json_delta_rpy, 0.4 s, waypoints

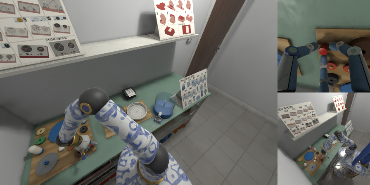R 380 296 889, 11 -18 -98, 48 87 -10, 30, tips 0 -23 147, 20 12 146, -20 12 146. Base. Camera 12 110 1622, 63 -36 -69, -50 -87 0

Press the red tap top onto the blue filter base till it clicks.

{"arm": {"position": {"x": 0.0, "y": 0.1, "z": 0.6}, "rotation": {"roll": 0.1, "pitch": -0.1, "yaw": 0.0}, "grip": 0.15, "thumb": {"thumb_x": 0.0, "thumb_y": 5.0, "thumb_z": 0.0}, "index": {"index_x": -3.0, "index_y": -2.0, "index_z": 0.0}, "middle": {"middle_x": 4.0, "middle_y": -2.0, "middle_z": 0.0}}, "base": {"forward": 0.0, "left": 0.1, "turn_left": 0.0}}
